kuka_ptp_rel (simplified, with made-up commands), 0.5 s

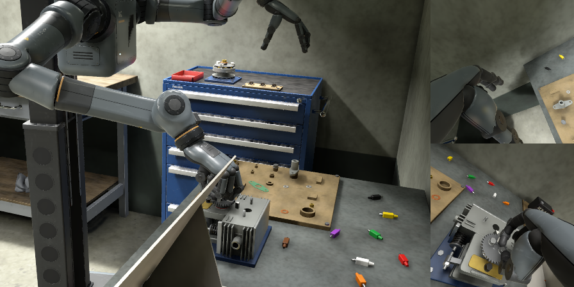R joints -26 70 2 114 33 -47 55, 469 -506 88, 6 0 -100, 92 -39 5, 0, tips 12 36 107, 25 55 109, 6 45 64, -14 43 56. L joints 80 39 -56 104 54 -95 73, 606 -11 363, 0 0 -100, -100 0 0, 96, tips 17 13 122, 29 -106 123, 6 -107 125, -18 -107 121. Torso joints 748. Base. Camera 523 -1417 522, -7 95 -32, 99 9 4

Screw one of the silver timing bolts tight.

R: PTP_REL {A1 -1.37, A2 1.16, A3 1.01, A4 0.48, A5 2.22, A6 1.86, A7 -2.51}
R: GRIP(3.7)
R: SET_thumb({thumb_x -3.2, thumb_y -10.2, thumb_z 3.3})
R: SET_index({index_x 0.6, index_y 11.1, index_z 3.6})
R: SET_middle({middle_x 0.0, middle_y -1.0, middle_z 1.5})
R: SET_ring({ring_x -0.1, ring_y -1.0, ring_z 0.5})
L: PTP_REL {A1 -0.19, A2 0.34, A3 0.17, A4 0.42, A5 0.04, A6 -0.01, A7 0.03}
